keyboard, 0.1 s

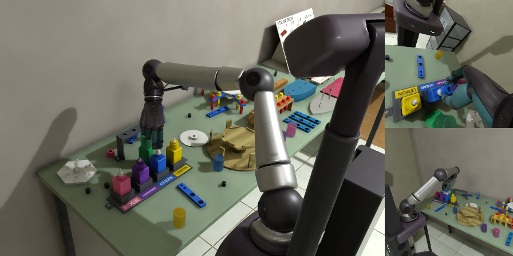R -76 731 986, 1 100 0, 4 0 -100, 22, tips 15 26 124, 23 63 125, 6 64 125, -10 43 56, -22 42 51. Base. Camera 880, 3 56 83, 100 -5 0

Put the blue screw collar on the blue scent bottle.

> f7 x14
